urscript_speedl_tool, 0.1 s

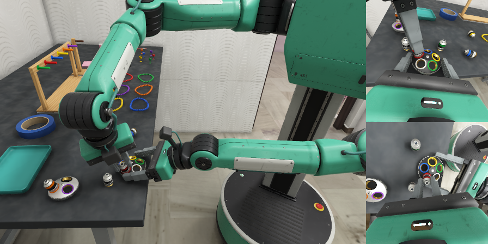R -141 424 423, 16 94 29, 90 -25 34, 21. L -118 454 453, -90 40 15, 16 -1 99, 79. Camera 471, 2 56 83, 100 -4 0

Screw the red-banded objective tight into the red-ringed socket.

speedl(in_tool([-0.005, 0.007, 0.002, 0.02, -0.03, 0.02]), a=5) # right
rq_move(216) # right
speedl(in_tool([0.000, 0.000, 0.000, 0.00, 0.00, 0.00]), a=5) # left
rq_move(93) # left
